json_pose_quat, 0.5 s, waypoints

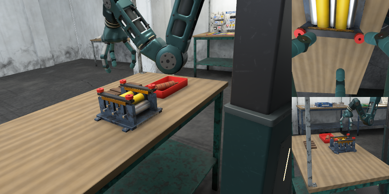R 392 134 244, 0 0 -100, -98 20 0, 90, tips 0 -53 152, 46 27 152, -46 26 152. Base. Camera -323 510 411, 77 -53 -36, -59 -80 -9
{"arm": {"position": [0.392, 0.134, 0.244], "rotation": [0.001, -0.632, 0.775, -0.001], "gripper": 0.090, "thumb": [0.000, -0.053, 0.152], "index": [0.046, 0.027, 0.152], "middle": [-0.046, 0.026, 0.152]}, "base": [0.000, 0.000, 0.000]}

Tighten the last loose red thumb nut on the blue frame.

{"done": true}
